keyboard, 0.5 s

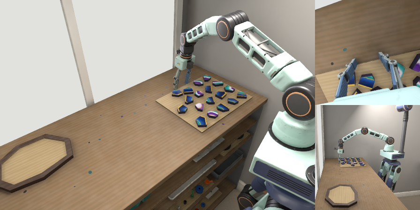R 130 732 1166, -7 99 8, 76 0 65, 80. Base. Camera 754, -1 61 80, 100 1 0

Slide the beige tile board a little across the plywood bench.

> d2 r3 s3
